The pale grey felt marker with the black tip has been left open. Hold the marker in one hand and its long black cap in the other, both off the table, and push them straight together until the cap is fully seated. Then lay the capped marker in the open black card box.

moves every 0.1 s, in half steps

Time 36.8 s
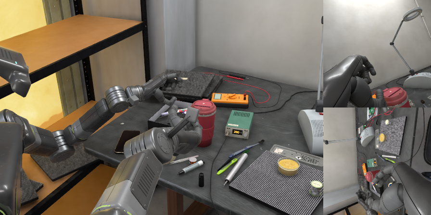C528 R507609444494487599567573514033t515523624i524571626m506571625r490540566l478539560e469598319 L510643542583554514455579458021t517478607i517428608m506456574r490460566l478462560e398685533

R490506493517492535500 L521522466523518526500
R487508494518492533500 L515522465523520526500
R487508496518492533500 L509522462522520524500
R487508496517492530500 L505520462522522524500
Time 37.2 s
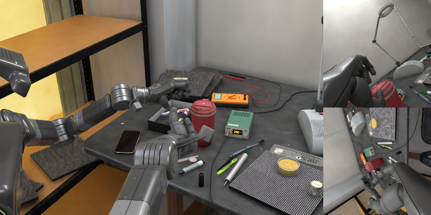C528 R505610443493473596547584527034t515523624i524571626m506571625r490540566l478539560e471606316 L514648535573567514437574477021t517478607i517428608m506456574r490460566l478461560e398675540

R488506497515494525500 L501522461522522524500
R490506497510496516500 L499522462523522522500
R495502497505496509500 L494522462521524521500
R496500498503498504500 L491522463521524521500
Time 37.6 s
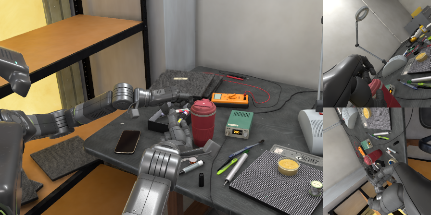C528 R504611442494465594535587534034t515523624i524571626m506571625r490540566l478539560e472612315 L513654528564576514424565500022t517478607i517428608m506456574r490460566l478461560e398668544

L491522463522526519500
L491524463523526518500
L490526464524526516500
L490528464525526517500
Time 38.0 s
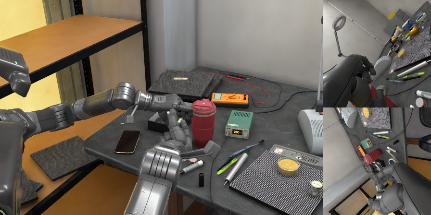C528 R504611442494465593535587535034t515523624i524571626m506571625r490540566l478539560e473613315 L512659520556581517418552523022t517478607i517428608m506456574r490460566l478461560e398663547

L490528464525528517500
L491528467526528515500
L492532470525526512500
L494534471525526512500
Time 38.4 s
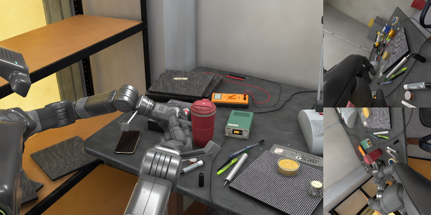C528 R504611442494465593535587535034t515523624i524571626m506571625r490540566l478539560e473613315 L510666514551583522420537547022t517478607i517428608m506456574r490460566l478461560e400660547

L496534471525526512500
L498534472528526511500
L498534472529526509500
L499534475527526509500
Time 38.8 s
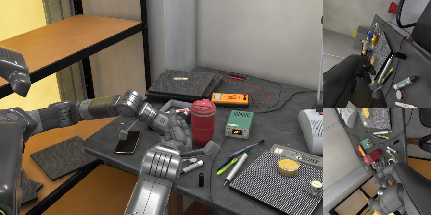C528 R504611442494465593535587535034t515523624i524571626m506571625r490540566l478539560e473613315 L510674509549582529428520567022t517478607i517428608m506456574r490460566l478461560e403660546

L500534478527524509500
L501532480525522508500
L500528482522518506500
L499518488514512502500
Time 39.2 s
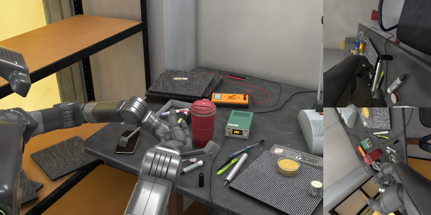C528 R504611442494465593535587535034t515523624i524571626m506571625r490540566l478539560e473613315 L510680505550579535439504579022t517478607i517428608m506456574r490460566l478461560e407660545

L499508493508506502500
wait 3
L498498499
hold
R496496498 L496496498
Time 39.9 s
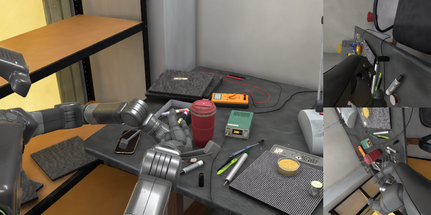C528 R504611442494465593535587535034t515523624i524571626m506571625r490540566l478539560e473613315 L510682504550578536441500581022t517478607i517428608m506456574r490460566l478461560e408661544

hold
hold
hold
L502506501t500497500i500503500
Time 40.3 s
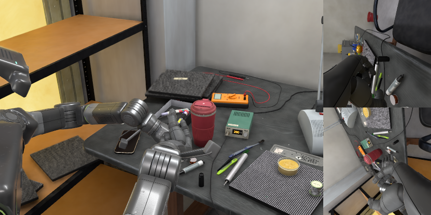C528 R504611442494465593535587535034t515523624i524571626m506571625r490540566l478539560e472613315 L510682504550578536441500581021t517478607i517428608m506456574r490460566l478461560e408661545

L505518503t500497499i500502499
L508536506501502498500t500498500i500502500
L511548510t500498499i500502499r500500499
L511554510t501495499i501505499m500500497r500500497l501500498
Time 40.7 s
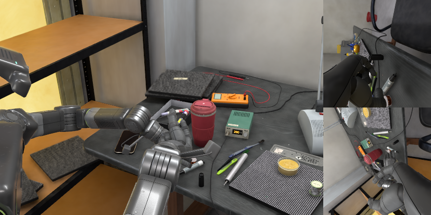C528 R504611442494465593535587535034t515523624i524571626m506571625r490540566l478539560e472613315 L512690506551578536442500581016t517475606i517431607m506456574r490460566l478461559e407663544

L510550507500500500500t500501500i500501500m500501500r500500501l501500500
L505540504t500501501i500499501m500500501r500500501
L502528501
L498518499
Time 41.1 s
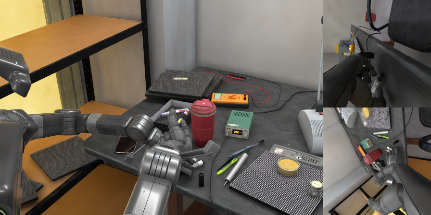C528 R504611442494465593535587535034t515523624i524571626m506571625r490540566l478539560e472613315 L513698507551578536442500581016t517475607i517431607m506456574r490460566l479461560e406666543

L498508499
L498502499
hold
Lt501497500i500503500
Lt500495499i500505500
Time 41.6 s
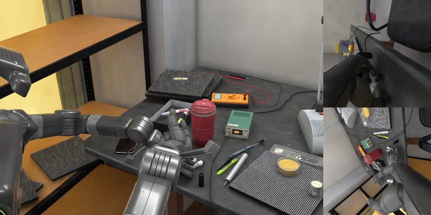C528 R504611442494465593535587535034t515523624i524571626m506571625r490540566l478539560e472613315 L513699507551578536442501581015t517474607i517432608m506456574r490460566l479461560e406667542

hold
Lt500497500i500505500
Li501505500
Lt501499500i501505500
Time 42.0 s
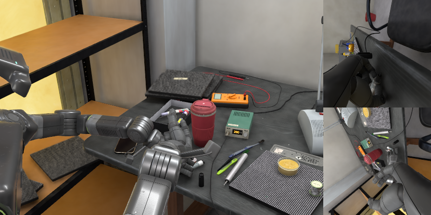C528 R504611442494465593535587535034t515523624i524571626m506571625r490540566l478539560e472613315 L513699507551578536442501581007t517469606i518438608m506456574r490460566l479461560e406667542

Lt500498500i500505500
Lt500499500i500501500
Lt500498498i500503498m500500499r500500499l500500499
Lt501494497i501506496m500500497r500500497l500500497
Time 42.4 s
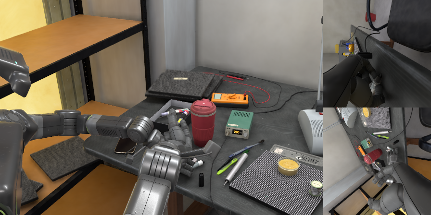C528 R504611442494465593535587535034t515523624i524571626m506571625r490540566l478539560e472613315 L513699507551578536442501581006t517469606i518440608m506456574r490460566l479461559e406667542

Lt501492496i502508495
Lm500500497r500500497l501500497
Lt501491496i502510495m500500497r500500497
Lm500500497l501499498
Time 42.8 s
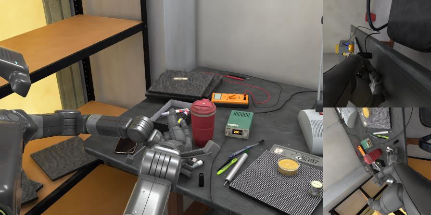C528 R504611442494465593535587535034t515523624i524571626m506571625r490540566l478539560e472613315 L513699507551578536442501581004t518467606i519440608m506456570r490460562l479460556e406667542

Lt500492496m500500497r500500497l500500498
hold
Lm500500497r500499497l500500498
hold
Lm500500497l500499498
hold
L498496499m500499498r500499499l500499499
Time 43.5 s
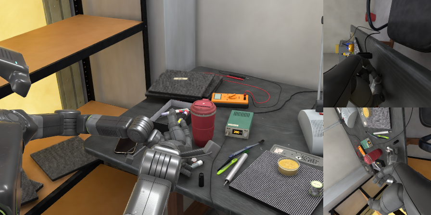C528 R504611442494465593535587535034t515523624i524571626m506571625r490540566l478539560e472613315 L513699507551578536442501581004t518467606i519440608m506456564r490459557l478459552e406667542

L498494499
L498484499
L495470497r499499499
L492456494
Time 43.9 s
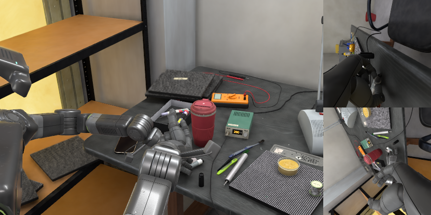C528 R504611442494465593535587535034t515523624i524571626m506571625r490540566l478539560e472613315 L513696507551578536442500581005t518467606i519440608m506455563r490458556l478459551e406666543

L486444491496500503500
L483438490488502506500e504470511
L479438488482502509500
L477444487476502513500
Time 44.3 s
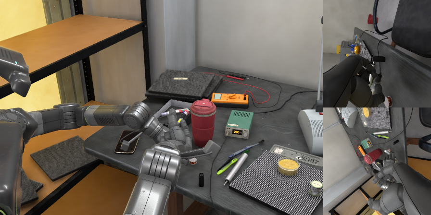C528 R504611442494465593535587535034t515523624i524571626m506571625r490540566l478539560e472612315 L510685505548582530442504581005t518467606i519440608m506455563r490458556l478459551e407661545

L476450486470504517500
L477450487465504517500
L477452487465504518500
L476450486465504517500
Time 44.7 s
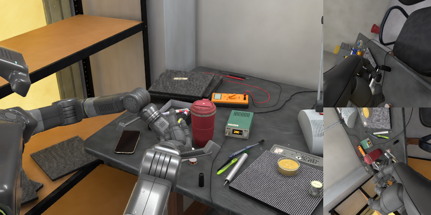C528 R504611442494465593535587535034t515523624i524571626m506571625r490540566l478539560e472613315 L505676501539592509443516581005t518467606i519440608m506455563r490458556l478459551e407657546

L476450486465504517500
L476450484465504518500
L479448483465504518500
L480448482465504518500
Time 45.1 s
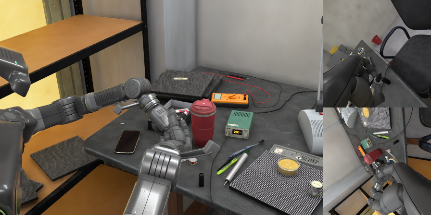C528 R504611442494465593535587535034t515523624i524571626m506571625r490540566l478539560e472612315 L500666497527595485443528577005t518467606i519440608m506455563r490458556l478459551e407656546

L480448482465504518500
L483450481465506518500
L484450479465506518500
L485450480465504518500
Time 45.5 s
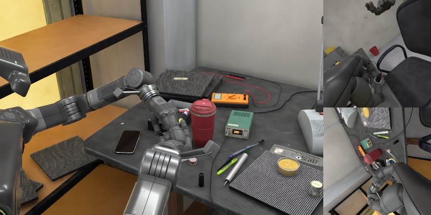C528 R504611442494465593535587535034t515523624i524571626m506571625r490540566l478539560e472612315 L496656492514591461441539570005t518467606i519440608m506455563r490458556l478459551e410656545

L486448478465504518500e513498495
L489450477467504518500
L490450475467504518500
L490450475465504517500
